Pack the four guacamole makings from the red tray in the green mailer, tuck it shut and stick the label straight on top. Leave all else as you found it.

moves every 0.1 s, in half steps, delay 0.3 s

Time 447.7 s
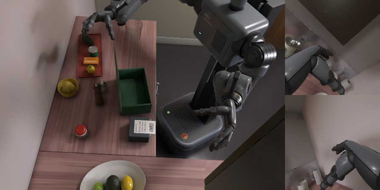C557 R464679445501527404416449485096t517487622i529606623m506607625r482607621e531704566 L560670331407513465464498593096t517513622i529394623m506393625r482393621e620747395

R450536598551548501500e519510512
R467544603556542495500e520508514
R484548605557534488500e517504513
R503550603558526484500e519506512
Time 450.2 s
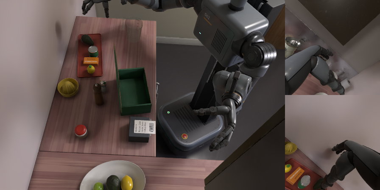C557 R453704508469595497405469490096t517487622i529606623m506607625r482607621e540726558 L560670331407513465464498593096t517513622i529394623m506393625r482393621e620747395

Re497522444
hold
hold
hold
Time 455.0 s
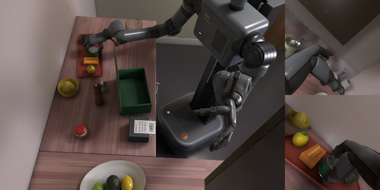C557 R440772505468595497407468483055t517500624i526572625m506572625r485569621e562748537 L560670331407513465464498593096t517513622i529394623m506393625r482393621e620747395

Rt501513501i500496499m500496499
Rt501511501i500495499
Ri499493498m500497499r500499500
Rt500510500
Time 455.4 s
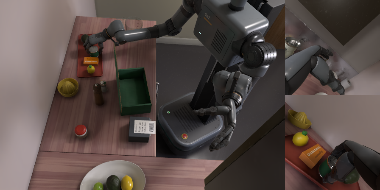C557 R440772505469595497407468483053t517501624i526570625m506572625r486566621e562748537 L560670331407513465464498593096t517513622i529394623m506393625r482393621e620747395

hold
R502494499
R504464499
R510436499498498501500
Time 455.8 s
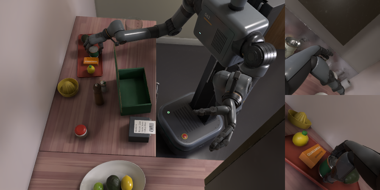C557 R440772505469595497407469483052t516502624i526569624m506571624r486565621e562748537 L560670331407513465464498593096t517513622i529394623m506393625r482393621e620747395

R531436497497486499500
R552456496497472497500
R566472494494464496500
R574480493492462494500
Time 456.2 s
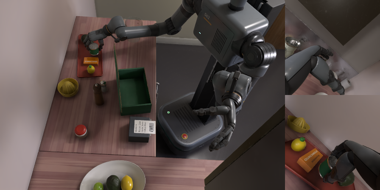C557 R442763504468595495407468481052t516502624i526569624m506571624r486565621e562748539 L560670331407513465464498593096t517513622i529394623m506393625r482393621e620747395

R579484489489464493500
R581486488488464491500
R582488486488464491500
R581488482486464490500
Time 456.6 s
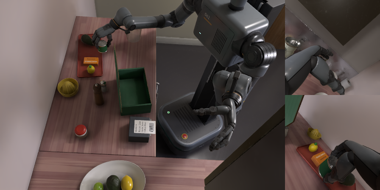C557 R457757503474595484414470459052t516502624i526569624m506571624r486565621e568745551 L560670331407513465464498593096t517513622i529394623m506393625r482393621e620747395

R577488479486466490500
R573486474486466490500
R569484467484466491500
R564482460484464491500
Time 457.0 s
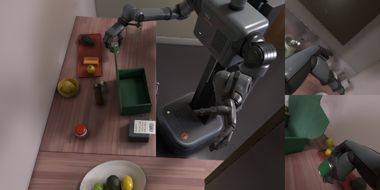C557 R475755499486594470426470440052t516502624i526569624m506571624r486565621e577739563 L560670331407513465464498593096t517513622i529394623m506393625r482393621e620747395

R559478451487464492500t502510500i500495499
R553476441487464494500
R547474428489464500500
R541472418492464503500
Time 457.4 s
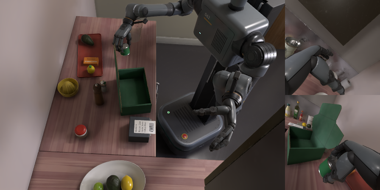C557 R490751491501591459441467426052t516502624i526569624m506571624r486565621e581736567 L560670331407513465464498593096t517513622i529394623m506393625r482393621e620747395

R535474409496464506500
R533480401498466511500
R530486398502470516500
R529492396504472518500
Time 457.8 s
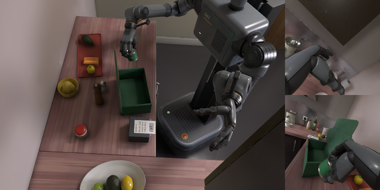C557 R500746474512589455463462415052t517502623i526569624m506571624r486565621e574736566 L560670331407513465464498593096t517513622i529394623m506393625r482393621e620747395

R529500396507476521500e436510451
R530508400508478523500e444512445
R531514408511482524500e453510445
R529516420510486522500
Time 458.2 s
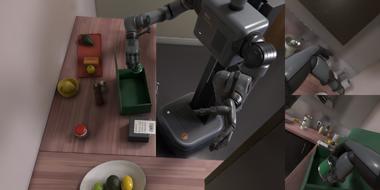C557 R507743452511591460488462408052t517502623i526569624m506571624r486565621e559737559 L560670331407513465464498593096t517513622i529394623m506393625r482393621e620747395

R519508451505492513500
hold
hold
R499500503
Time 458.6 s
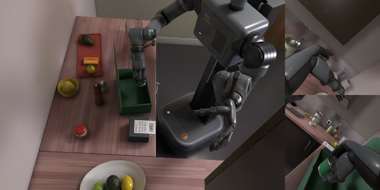C557 R513747434501595468506468405052t517502623i526570624m506571624r486565621e548739547 L560670331407513465464498593096t517513622i529394623m506393625r482393621e620747394

R500504500t500510501
R503530501501502502500
R503556503
R504570505500502500500
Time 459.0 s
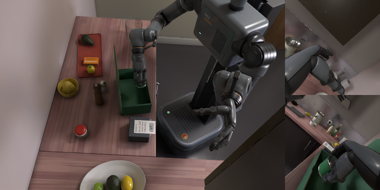C557 R513747433500595468507468406052t517502623i526570624m506571624r486565621e547739546 L560670331407513465464498593096t517513622i529394623m506393625r482393621e620747394

R501570504
R501566502
R500558500
R500544500
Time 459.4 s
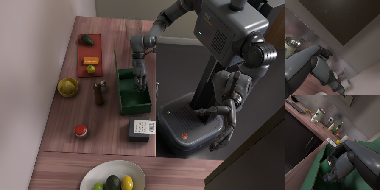C557 R514759434499595468506468405052t517502624i526570624m506571624r486565621e552741548 L560670331407513465464498593096t517513622i529394623m506393625r482393621e620747394

R500530500
R501516502
hold
hold
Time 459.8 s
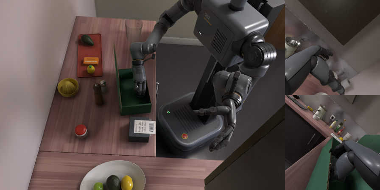C557 R513771433499595468506468405052t517502624i526570624m506571624r486565621e555742548 L560670331407513465464498593096t517513622i529394623m506393625r482393621e620747394

R500500500t500505501i500497500m500499500
R502498499t501500500i500499500m500499500
Rt500499500i500501500m500501500r500501500
R502496499t500498500i500502500m500502500r500502500
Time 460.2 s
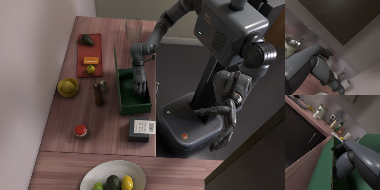C557 R514772434499595468506468405052t516502624i526570625m506571624r486565621e555742548 L560670331407513465464498593096t517513622i529394623m506393625r482393621e620747394

R500492500t500498500i500502500m500503500r500503500
R500484500t500498500i500503500m500503500r500504500
R500456500t500493500i501512500m500512500r499511500
R499428498t501489498i502523500m500522500r498519500e486496496
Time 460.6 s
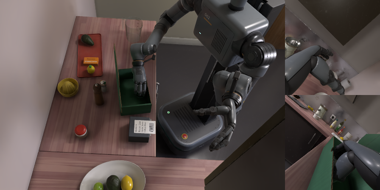C557 R514771434499595468506468405056t516499624i526572625m506573625r486566621e555742548 L560670331407513465464498593096t517513622i529394623m506393625r482393621e620747395

R499414498i502524500m500523500r497528500e480494492
R501416502
R495426515r499513499
R487440530502498499500
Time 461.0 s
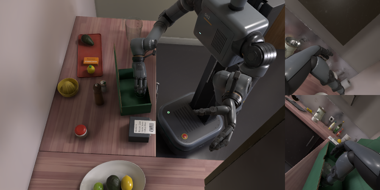C557 R514760433499595468505468405083t517490623i528590625m506591625r484582621e553741548 L560670331407513465464498593096t517513622i529394623m506393625r482393621e620747395

R478464559t500501501m500501500
R470486583501496497500t500503501r500501500e514478550
R469500598501496497500t500504502e528480554
R470506600t500504502
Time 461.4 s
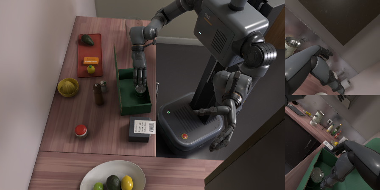C557 R512745438499595469506469405096t517487622i528600625m506600625r483600621e548738549 L560670331407513465464498593096t517513622i529394623m506393625r482393621e620747395

R472512599501500502500
R474516599499502504500
R471518597499504504500
R468520596502506506500
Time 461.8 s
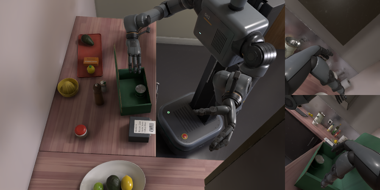C557 R505745459501595469507469405093t517491623i528600625m506601625r483601621e554734561 L560670331407513465464498593096t517513622i529394623m506393625r482393621e620747395

R461522594502510506500
R456522590503512508500
R448520586503516509500
R442518580505520509500
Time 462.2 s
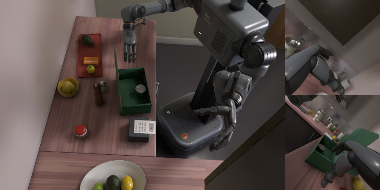C557 R498749480495595469505469405092t517492623i528600625m506601625r483601621e564730570 L560670331407513465464498593096t517513622i529394623m506393625r482393621e620747395

R434518572507522508500
R426516567508524510500
R420512560508524510500
R418510555510526509500
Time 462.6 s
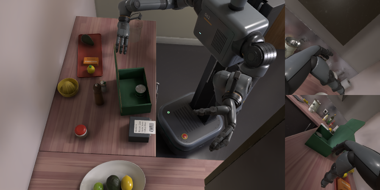C557 R486753499486595472495471404092t517492623i528600625m506601625r483601621e570729573 L560670331407513465464498593096t517513622i529394623m506393625r482393621e620747395

R414508550510526509500
R410508547510526509500
R409506543510526509500
R408504541510526509500
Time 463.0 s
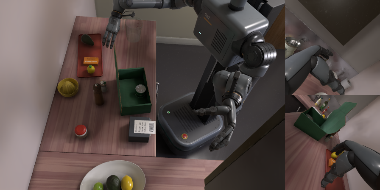C557 R468756512475595482478476405092t517492623i528600625m506601625r483601621e566728572 L560670331407513465464498593096t517513622i529394623m506393625r482393621e620747394

R410504540507526508500
R412506540507524508500
R418506538507522508500
R427506534505520507500
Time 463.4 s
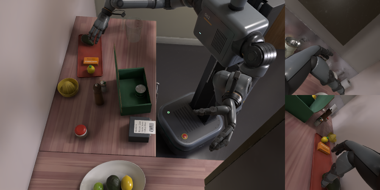C557 R447757522467594493462480410092t517492623i528600625m506601625r483601621e557727570 L560670331407513465464498593096t517513622i529394623m506393625r482393621e620747394

R456504520503512503500
hold
hold
hold
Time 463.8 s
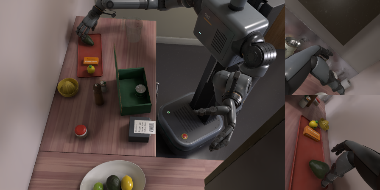C557 R431759530463593502449481416092t517492623i528600625m506601625r483601621e547726565 L560670331407513465464498593096t517513622i529394623m506393625r482393621e620747394

hold
hold
hold
R499502498
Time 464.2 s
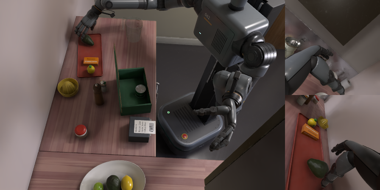C557 R430759531463593503449482416092t517492623i528600625m506601625r483601621e546725564 L561670331407513465464498593096t517513622i529394623m506393625r482393621e620747394

hold
hold
hold
R505516502t500503501i500496500m500496500r500495500
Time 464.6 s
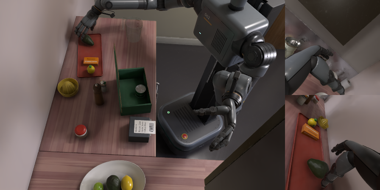C557 R430759530463593503449482416092t517492623i528600625m506601625r483601621e546725564 L560670331407513465464498593096t517513622i529394623m506393625r482393621e620747394

R510534505
R506542504t499502500i500496500m500495500r500495500
R497538503t499502500i500496500m500495500r500495500
R494538500t500503500m500495500r501494500
R493534498i500497500m500495500r501495500
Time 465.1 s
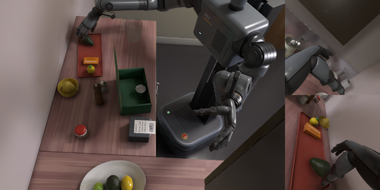C557 R431763531463593503449482416086t517495624i528597625m506598625r483597621e547727564 L560670331407513465464498593096t517513622i529394623m506393625r482393621e620747394

R496520499i500497500m500495500r500495500
Rt500502499i500496500m500495500r500495500
Rm500495500r500495500
Rt500502500i500496500m500495500r500495500
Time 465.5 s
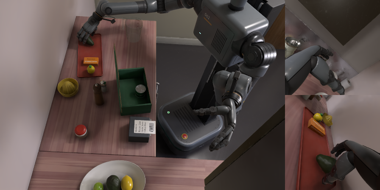C557 R430771531463593503449482416077t517498624i528593625m506592625r483591621e546728561 L560670331407513465464498593096t517513622i529394623m506393625r482393621e620747394

Rt500505500i500496500m500495500r500495500
Rm500495500r500495500
Ri500496500m500495500r500495500
Rt500504500i500496500m500495500r500495500
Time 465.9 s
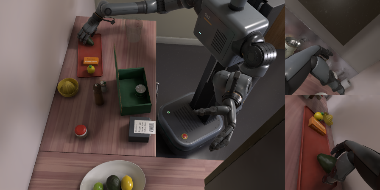C557 R430772531463593503449482416070t517500624i527588625m506586625r484584621e546728561 L560670331407513465464498593096t517513622i529394623m506393625r482393621e620747394

Rt500504500i500496500m500495500r500495500
Rt500505500i500496500m500495500r500495500
Rt499500500i500495500m500499500r500495500
Ri500495500r500495500
